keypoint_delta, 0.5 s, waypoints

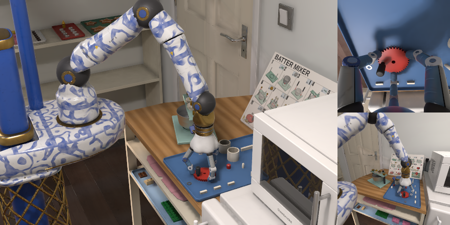R 81 935 1395, 0 100 -1, 99 0 -15, 63, tips 0 -39 146, 34 19 146, -35 20 146. Base. Camera 1753, -2 45 89, 100 4 0

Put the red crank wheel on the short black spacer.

R506456532514499489486500511t500506499i490495498m510494498 B500500500
